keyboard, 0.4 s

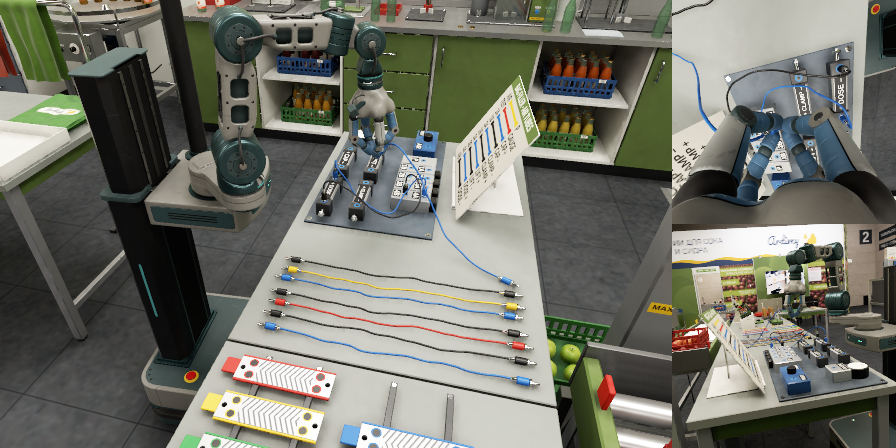R 90 538 1062, 8 100 -4, -29 6 95, 5, tips 0 -14 155, 9 0 153, 0 10 153, -21 0 157. Base. Camera 1584, 0 59 81, 100 1 0

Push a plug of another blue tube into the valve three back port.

> d91 r3 w54 k11 e14 l15 x5
